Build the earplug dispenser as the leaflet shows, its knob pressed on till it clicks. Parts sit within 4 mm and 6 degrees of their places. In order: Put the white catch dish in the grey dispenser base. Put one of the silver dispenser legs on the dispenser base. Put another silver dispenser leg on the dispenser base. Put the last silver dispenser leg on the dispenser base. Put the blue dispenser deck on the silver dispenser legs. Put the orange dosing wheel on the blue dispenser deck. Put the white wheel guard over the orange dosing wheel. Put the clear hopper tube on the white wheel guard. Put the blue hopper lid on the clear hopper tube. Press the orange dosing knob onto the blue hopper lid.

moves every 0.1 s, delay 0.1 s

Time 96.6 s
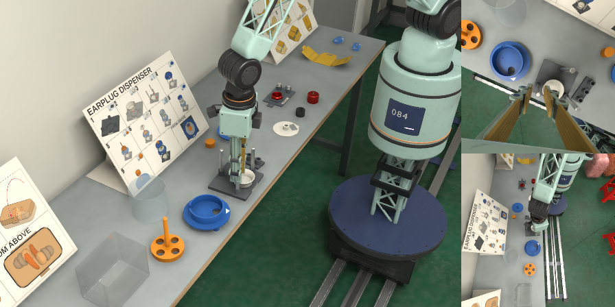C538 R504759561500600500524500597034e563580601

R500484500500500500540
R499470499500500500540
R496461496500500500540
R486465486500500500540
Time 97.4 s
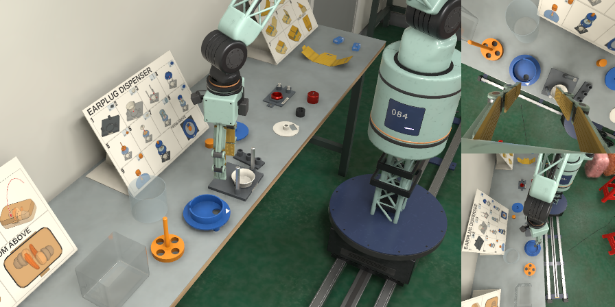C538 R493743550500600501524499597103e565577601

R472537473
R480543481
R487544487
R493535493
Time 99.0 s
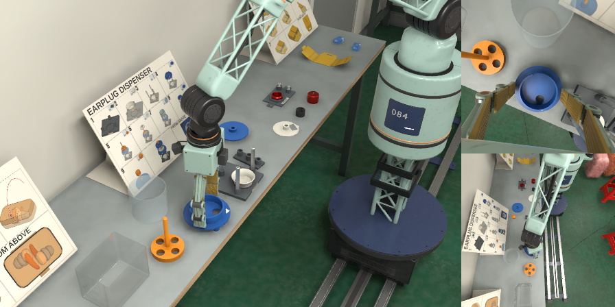C538 R482773539500600500524500597124e550606588

R500500500500500500464
hold
hold
hold
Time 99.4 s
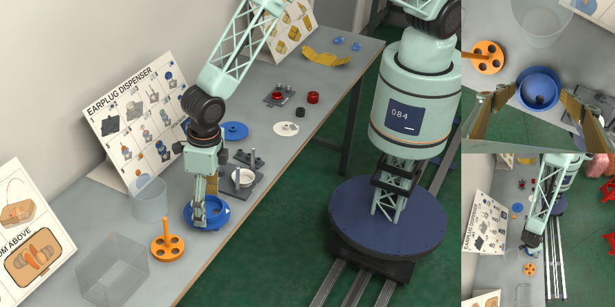C538 R482773539500600500524500597116e550606588

hold
hold
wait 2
R500493500500501500500
R500484501500502500500
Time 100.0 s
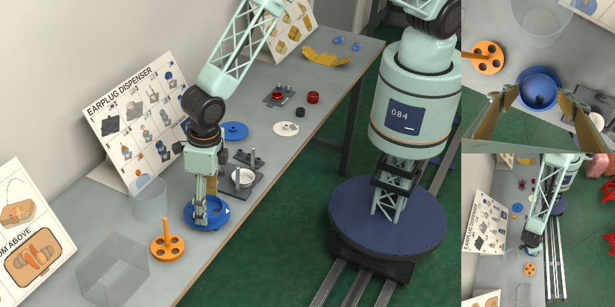C538 R482773539500600500524500597098e550606588

R501470502500505500500
R502459504500509500500
R505452508501511500500
R508451512501512499500
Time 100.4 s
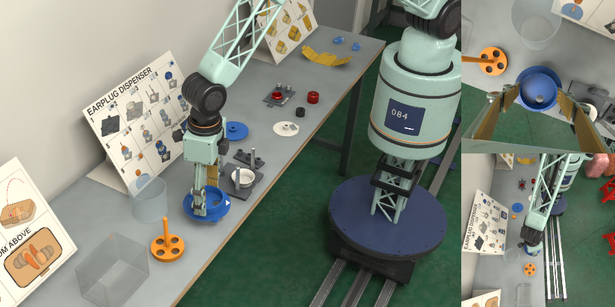C538 R482762540499600499531501595098e553598591

R511454518501512499500
R515459525501512498500
R520467532501511498500
R524477537501511498500
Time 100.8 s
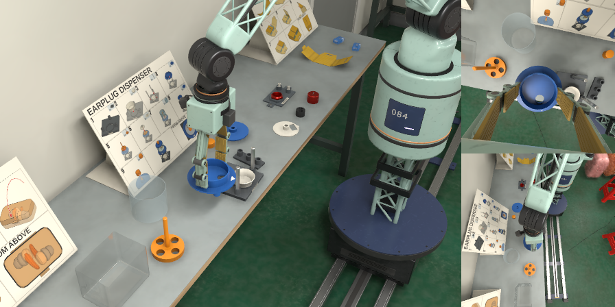C538 R487743547499600499548501588098e562582599

R526489541501512499500
R527498543501512499500
R525508541502511498500
R523514536502510498500
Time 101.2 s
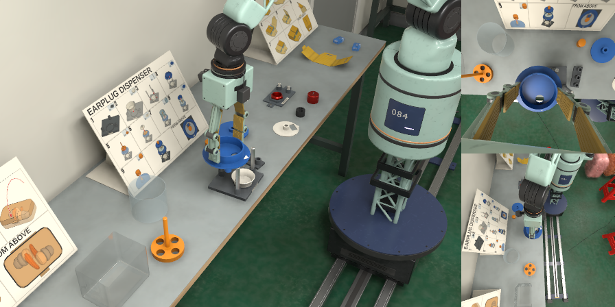C538 R498737564498600498562502578098e569569610

R515516525502507498500
R509514514501504499500
hold
R501503501
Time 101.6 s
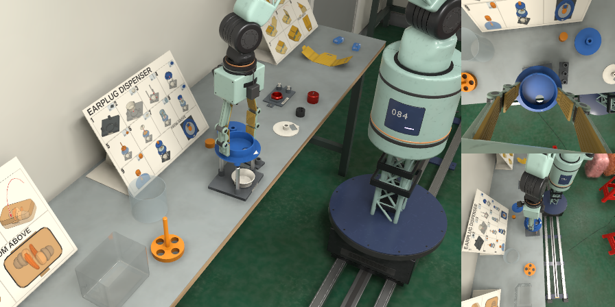C538 R505743575499600499571501571098e569567614

hold
hold
R500503499
R500506499
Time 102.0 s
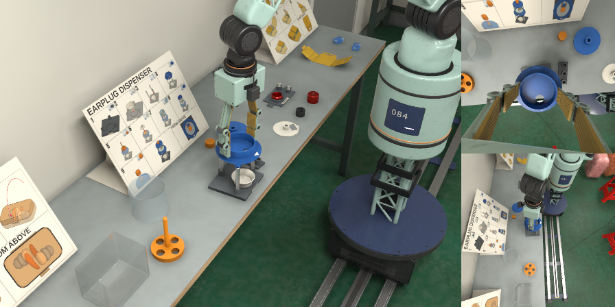C538 R505743575500600500571500571098e569567614

R499508500
R500508500
R500508500500500500500
R500508500
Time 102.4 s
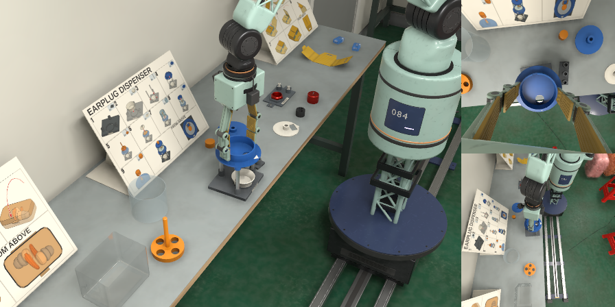C538 R505747575500600500571500571098e567569613

R500505500
hold
hold
hold
R500502500500500500519
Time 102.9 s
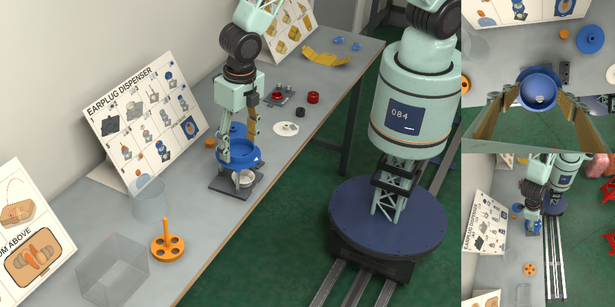C538 R505748575500600500571500571098e566570612

hold
hold
hold
hold
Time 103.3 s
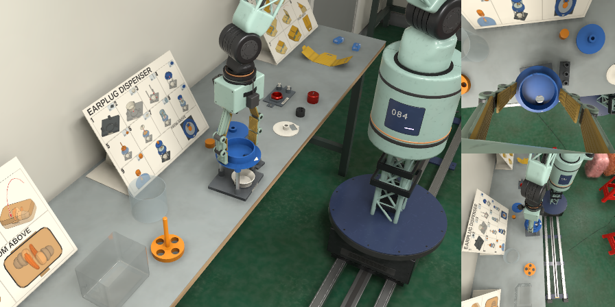C538 R505749575500600500571500571117e566570612

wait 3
R500493500
R500485499
R496476493
R489474484500500500460
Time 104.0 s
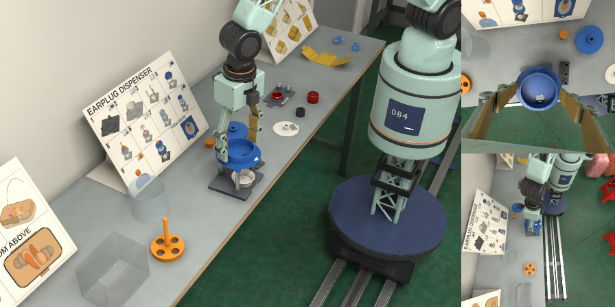C538 R505746575500600500571500571117e568569613

R480478472500500499460
R474486463500500499460
R470493457501500500460
R469494456500500501460
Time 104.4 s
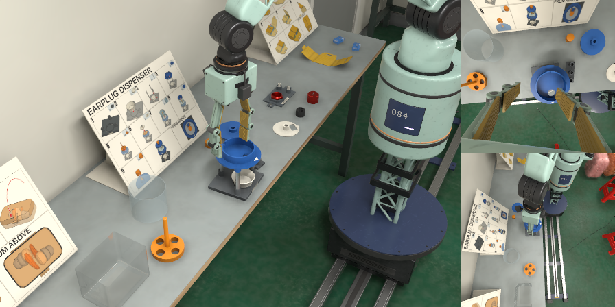C538 R498737564500600500571500571093e568570610

R469497455499499501460
R468499456499499501472
R468501455
R469502455
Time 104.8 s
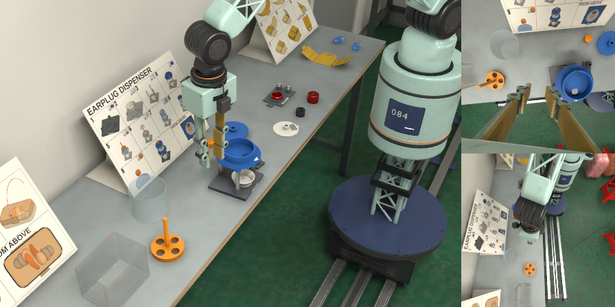C538 R484734546501600501570498571036e562581600

R469504456
R469506456
R468508456
R469510455
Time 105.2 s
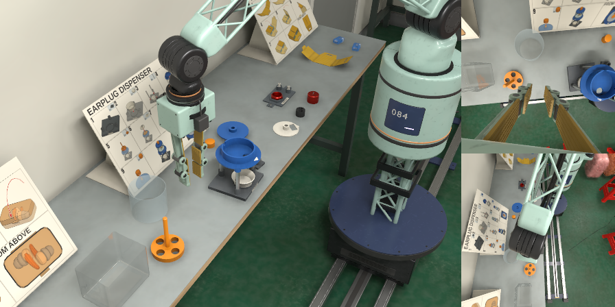C538 R471735528501600502570498571036e555598589

R470514458
R473517462
R481518474
R489516485
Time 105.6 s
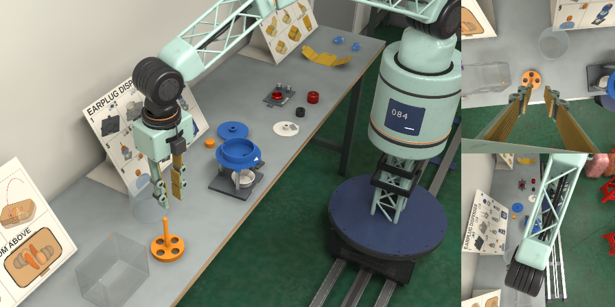C538 R459739510502600502570498571036e547621579

R495509494
hold
hold
hold
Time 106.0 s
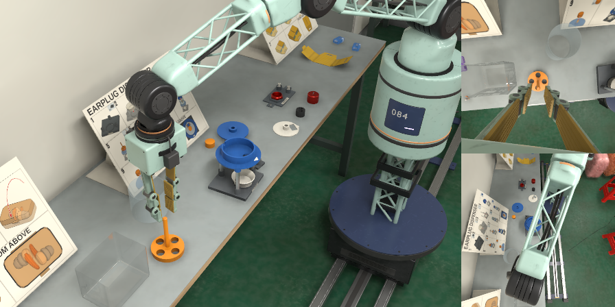C538 R456744506500600501570499571036e545628576

R500508500
R500516501
R500526501
R500528500
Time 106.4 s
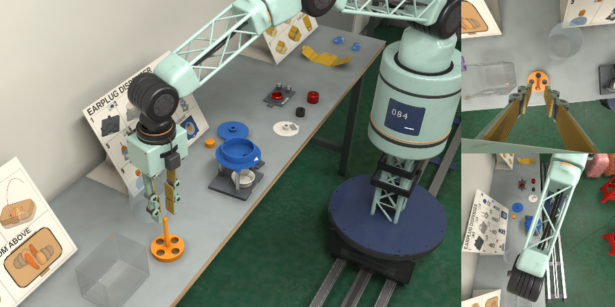C538 R456747507500600500570500571036e545628577

R500525499
R500516500
R500506500
hold
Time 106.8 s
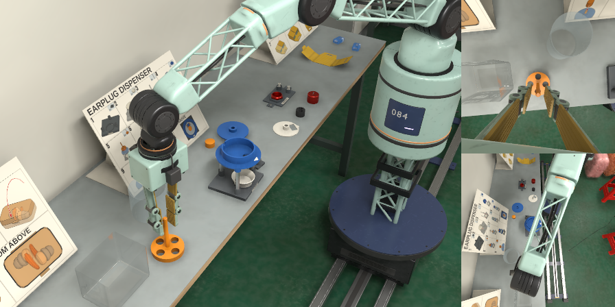C538 R456757507500600501570500571036e544633575

hold
R500500500500499500464
hold
hold
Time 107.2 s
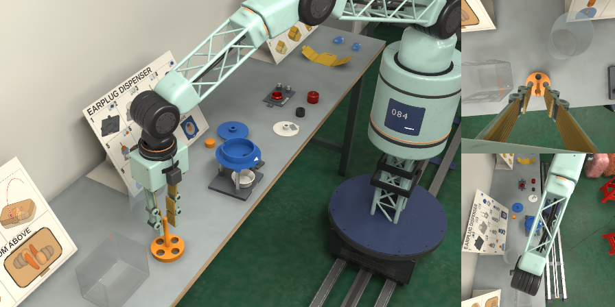C538 R456757507500600500569500572036e544633575

hold
hold
hold
hold
hold
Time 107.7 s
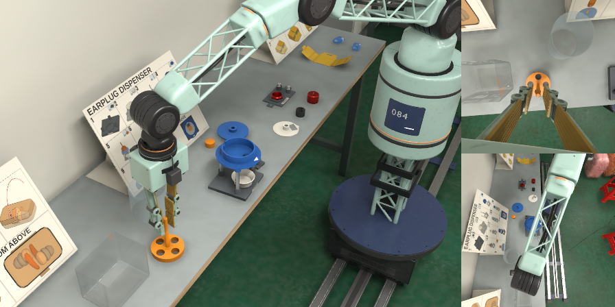C538 R456757507500600500569500572023e544633575

hold
hold
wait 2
R501491501
R502482503
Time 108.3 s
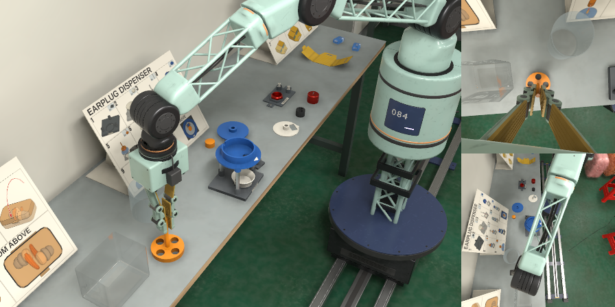C538 R456757507500600500569500572011e544633575

R507468510500499500500
R513460518500498500500
R519457527500497499500
R523460533501497499500
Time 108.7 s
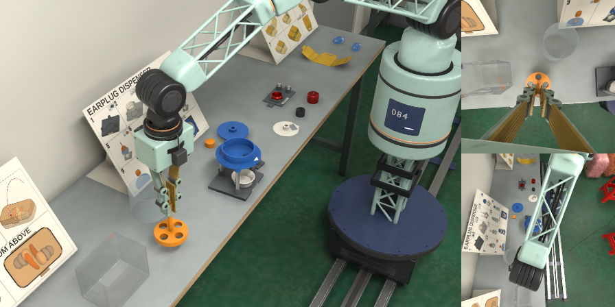C538 R460743512498600499568502573011e547620579

R525467537501497498500
R527469539502497498500
R528473541502497497500
R529475542502497497500
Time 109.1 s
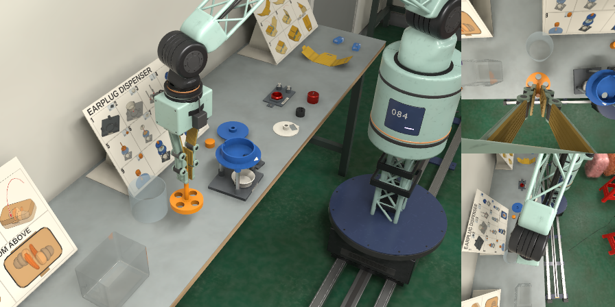C538 R471730528498600498564503576011e557594590

R529477543502497498500
R530479544502497498500
R530483544502497498500
R530485544502497497500
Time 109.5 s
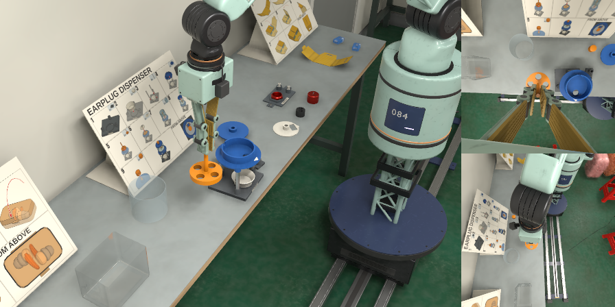C538 R484721546498600498561503579011e567575603

R531488545502497497500
R531491546502497498500
R530497545502497498500
R528503541502497498500
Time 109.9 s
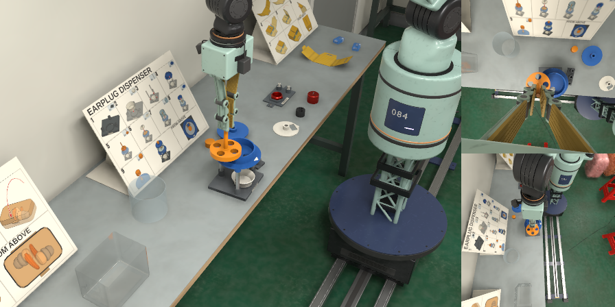C538 R498716565498600498557503582011e577561615

R519511529
R510513515502499498500
R503510504
hold
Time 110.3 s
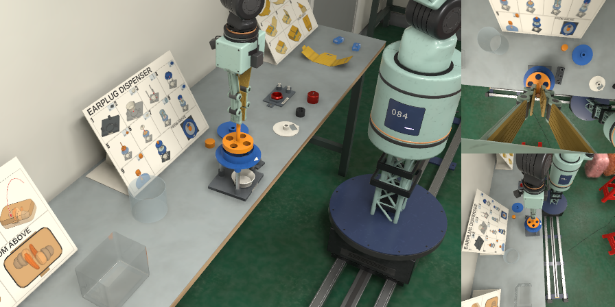C538 R505720575499600499555501583011e581556621

hold
hold
R499504500
R499507501
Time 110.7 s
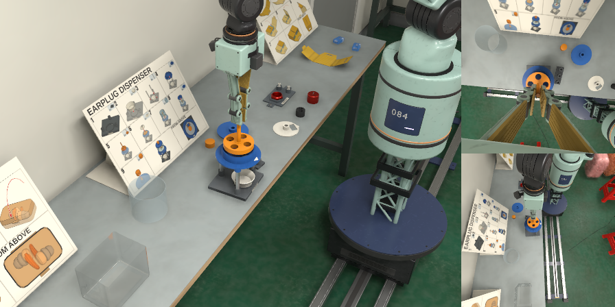C538 R505720575500600500555500583011e580556620

R499509501
R500508500
R500509500
R500511500
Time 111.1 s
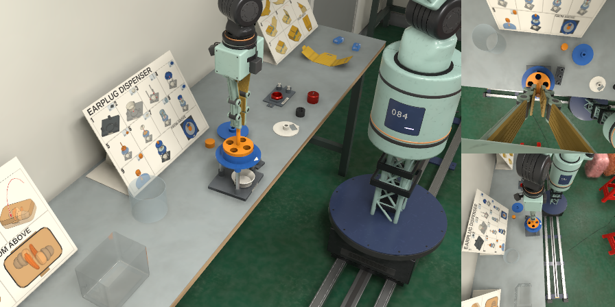C538 R505724575500600500555500583011e578558619

R500511500
R500509500
R500505500
hold
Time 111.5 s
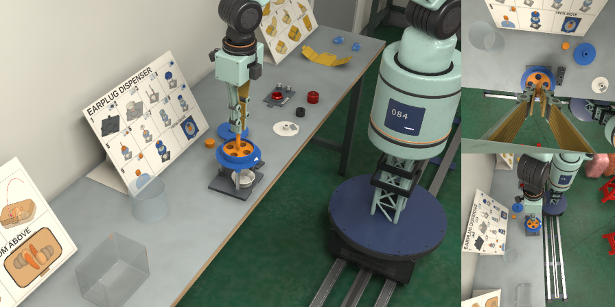C538 R505728575500600500555500583011e576560618

hold
R500501500500500500525
hold
hold
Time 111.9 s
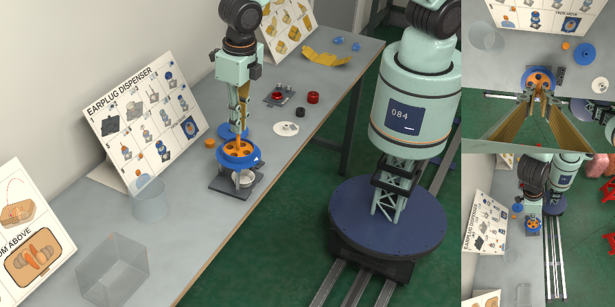C538 R505728575500600500555500583016e576560618

hold
hold
hold
R500493500
R500483500500500500510
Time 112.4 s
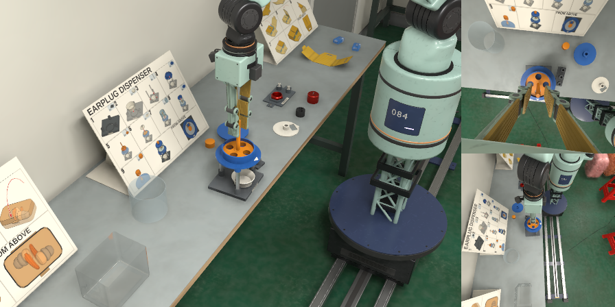C538 R505728575500600500555500583036e576560618

R501468501
R502460504
R510466517
R518483530501499499500
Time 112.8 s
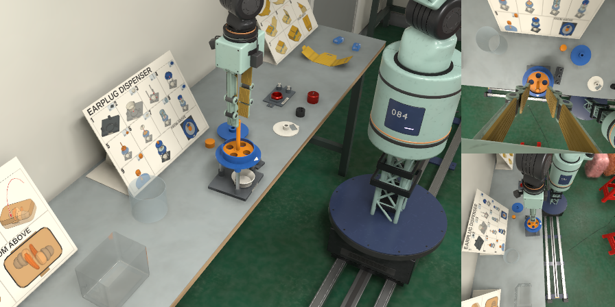C538 R505717576499600499555501583046e582555622

R524502539
R526515542
R525523543
R524526542
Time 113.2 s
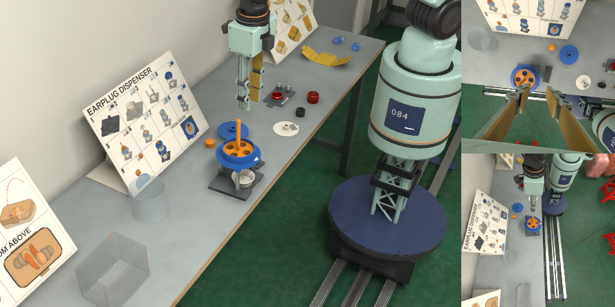C538 R514715590499600499554501584046e589548630

R524528540501499499500
R524529539
R523530538
R522531537
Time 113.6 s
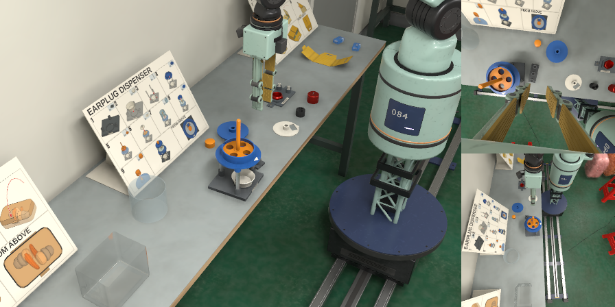C538 R525727608500600499554501584046e588547637

R522533537
R523534537
R522534535
R521534534501499500500
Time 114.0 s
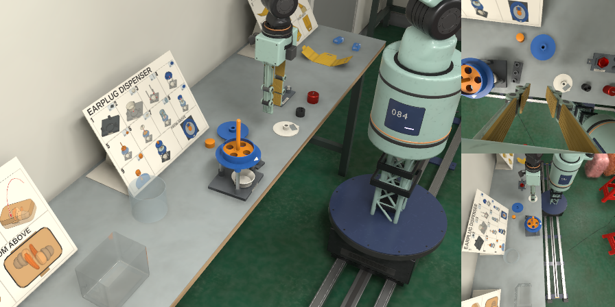C538 R534741623500600499554501584046e581550641

R521536534
R520537533
R519538530
R516537526
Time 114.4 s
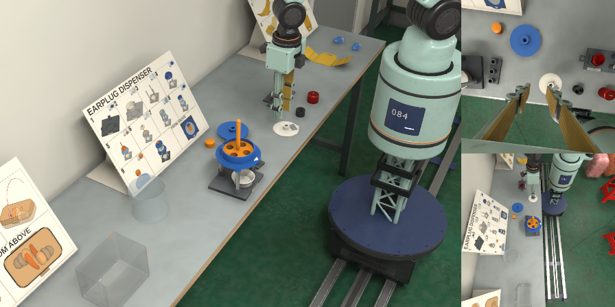C538 R543757638500600499553501585046e568557645

R512530518
R507521509
R504511504500499500500
hold
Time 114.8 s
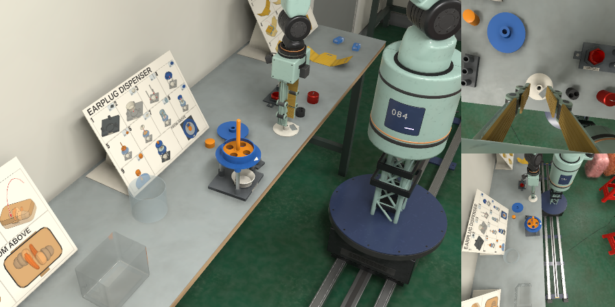C538 R548769646500600500553500585046e556567647

hold
hold
hold
hold
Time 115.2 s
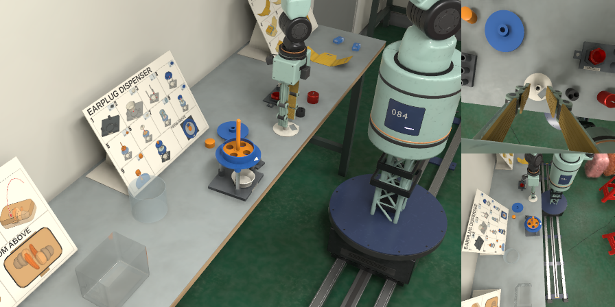C538 R548770646500600500552500585046e555568648

R500508499
R500515499
R499517500
R500513501
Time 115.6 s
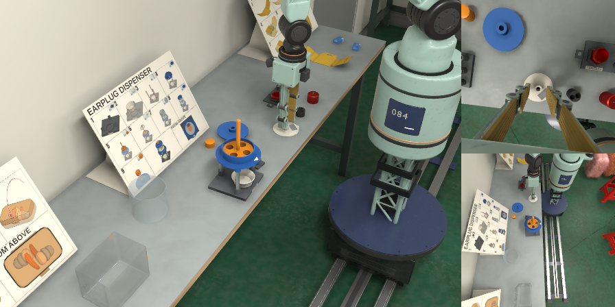C538 R548773646500600500552500585046e552571647

R500507500
hold
hold
R500500500500500500464
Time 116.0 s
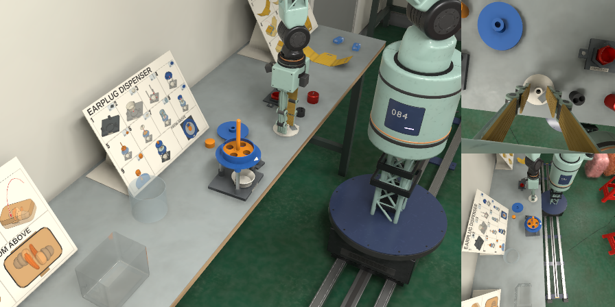C538 R548777646500600500552500585046e549574646

hold
hold
hold
hold
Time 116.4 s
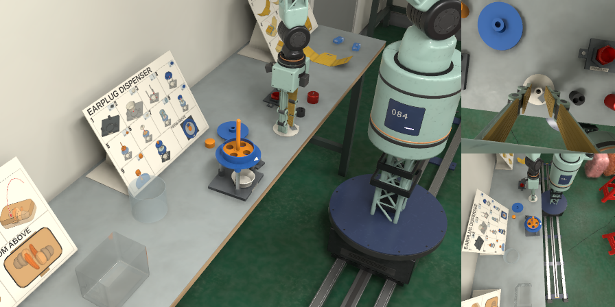C538 R548777646500600500552500585032e549574646

hold
hold
hold
R499492499500499500500
R498484496500496500500
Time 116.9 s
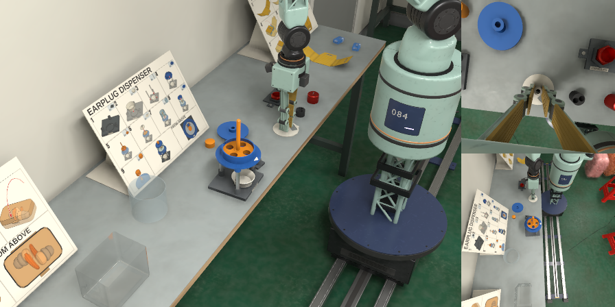C538 R548777646500600500552500585021e549574646

R496477491500490500500
R492476487500485500500
R490475485500482499500
R489476483500481499500
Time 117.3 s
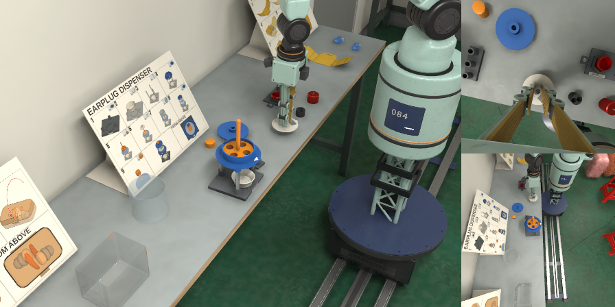C538 R546768642499600500540500591021e557566645

R490477482500481500500
R489478482500481500500
R489478482500481500500
R489479481499481500500
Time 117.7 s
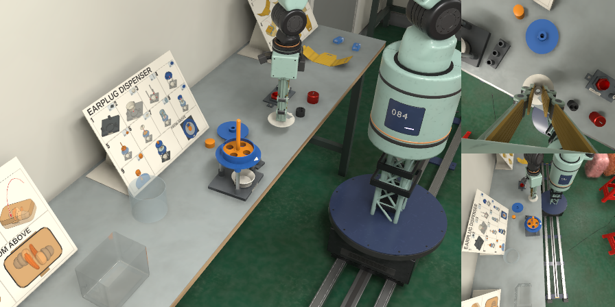C538 R542758635500600501513499599021e567559642

R489478480499481500500
R488478481499481500500
R488479481499481500500
R488479481499481500500
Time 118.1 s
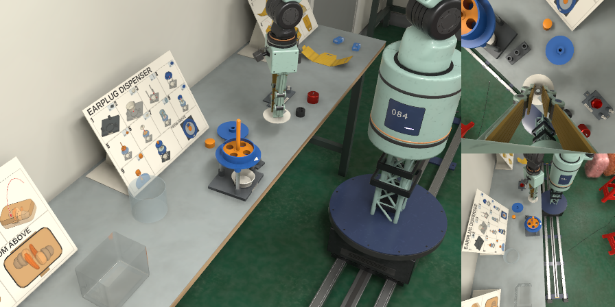C538 R537749627500600501485499599021e575553640

R488480481499481500500
R489480480500481500500
R488480480500481500500
R488480480499481500500
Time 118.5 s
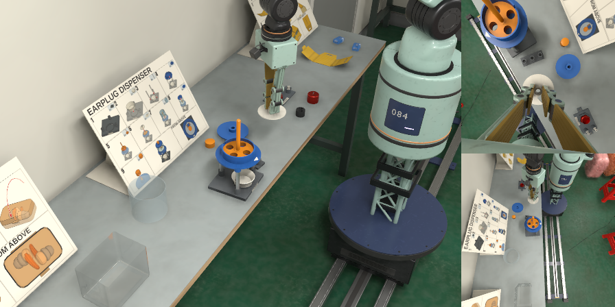C538 R532740619500600500457500590021e581550638

R488480480499481500500
R488481479499481500500
R487481479499481500500
R487481479499481500500
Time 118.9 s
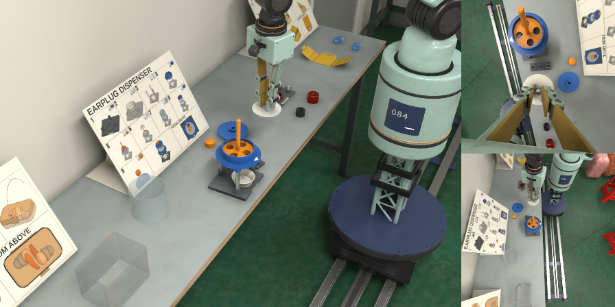C538 R527731611500600501433499575021e586548636

R487482479499481500500
R487482479500481500500
R487482479500481500500
R487482478499481500500
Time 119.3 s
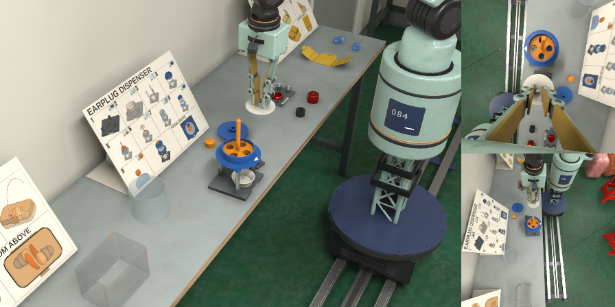C538 R521723602500600501415500553021e588547634

R487484478499481500500
R486485477499482500500
R486485476499482501500
R486486476499481501500
